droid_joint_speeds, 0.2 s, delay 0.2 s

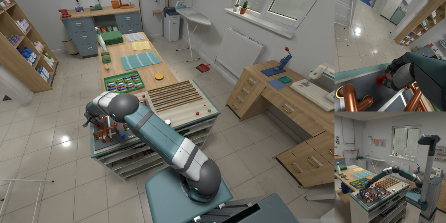R joints -36 58 71 14 0, 632 437 75, 0 0 -100, 81 59 0, 15, tips 14 31 124, 24 62 125, 6 61 125. Torso joints 727. Base. Head -21 51. Camera 11 146 792, 58 -22 -78, -35 -94 0

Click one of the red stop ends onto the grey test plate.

[0.01, 0.03, -0.01, -0.02, -0.01, 0.99, 0.000, 0.000, 0.000, 0.000, 0.000, 0.000, 0.000, 0.000, 0.000, 0.000, 0.000, 0.000, 0.00, 0.00, 0.00]
